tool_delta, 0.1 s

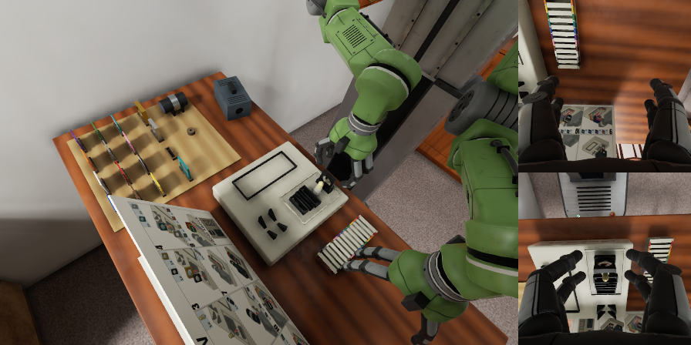R 230 498 350, 1 100 1, 62 0 -78, 62, tips 18 -39 147, 18 39 147, -18 40 147, -18 -39 146. L 263 472 66, 0 100 0, 63 0 -77, 126, tips 18 74 147, 18 -74 147, -18 -74 147, -18 74 147. Base. Camera 623, 7 83 55, 100 -8 0

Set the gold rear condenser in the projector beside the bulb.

R492486482500500500500t500500500i500500500m500500500r500500500 L500500500 B500500500
